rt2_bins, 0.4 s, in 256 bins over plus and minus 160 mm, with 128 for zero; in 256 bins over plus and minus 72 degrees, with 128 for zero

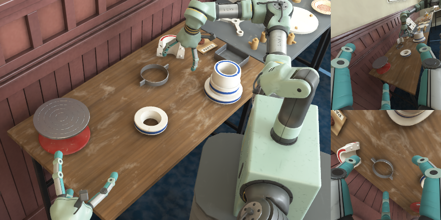R 369 -571 165, 17 -18 -97, 23 96 -14, 129, tips 0 -73 147, 63 36 147, -63 36 147. L 496 196 347, 15 -99 -7, -98 -16 10, 142, tips 0 82 147, 71 -41 147, -71 -41 147. Base. Camera 212 762 1231, 11 -69 -72, -97 -22 6

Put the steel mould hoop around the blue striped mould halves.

0 153 123 123 132 133 134 23 128 128 128 128 128 128 128 128 128 128 128 128 128 128 128 0 128 128 128 128 128 128 128 128 128 128 128 128
